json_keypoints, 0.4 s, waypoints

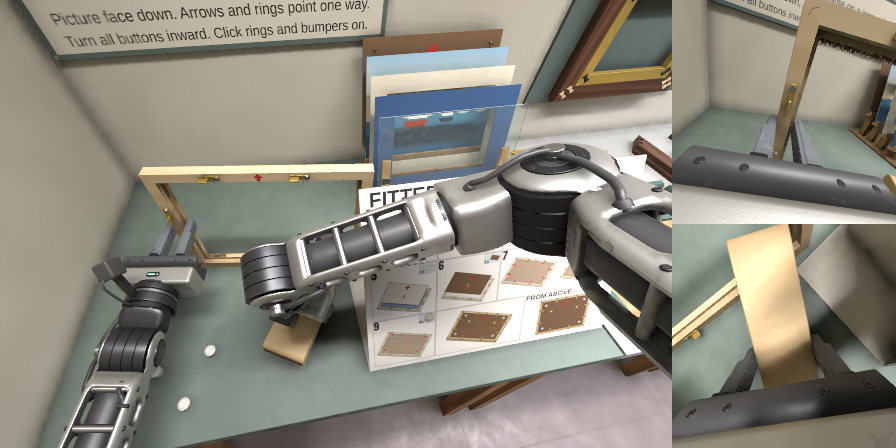R 346 79 39, 30 -7 -95, -27 -96 -2, 71. L 427 304 123, 99 11 1, 11 -99 0, 21. Base. Head 5 50. Camera 116 7 532, 64 6 -76, 9 -100 0
{"right": {"points": [309.6, 87.4, 152.5, 358.3, 123.2, 39.3, 334.0, 35.2, 37.8]}, "left": {"points": [308.1, 291.2, 121.7, 429.6, 283.5, 123.5, 425.2, 324.6, 123.4]}, "base": [0.0, 0.0, 0.000], "head": [0.087, 0.871]}

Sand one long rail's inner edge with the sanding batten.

{"right": {"points": [361.0, 73.3, 152.5, 407.5, 104.1, 38.7, 385.8, 25.7, 37.7]}, "left": {"points": [308.4, 291.7, 120.9, 428.8, 294.8, 122.0, 426.6, 314.6, 121.9]}}
